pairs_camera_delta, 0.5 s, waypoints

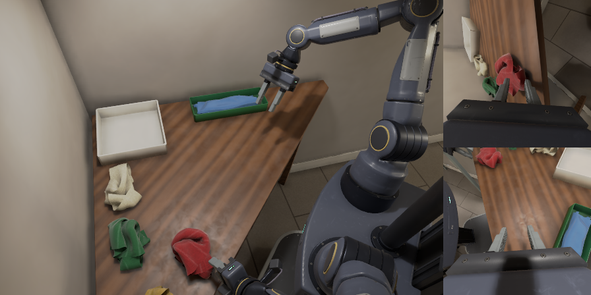R 143 -141 1021, -40 84 36, -72 -53 45, 44. L -12 311 808, -52 -7 85, 39 87 30, 32. Base. Camera 889, 4 -62 -78

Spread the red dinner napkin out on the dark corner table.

R: rotation rx=+0.0 ry=+0.1 rz=+0.0 | L: position x=-16 y=-3 z=+24 grip=-6 | base forward=+0 left=+0 turn_left=+0.0
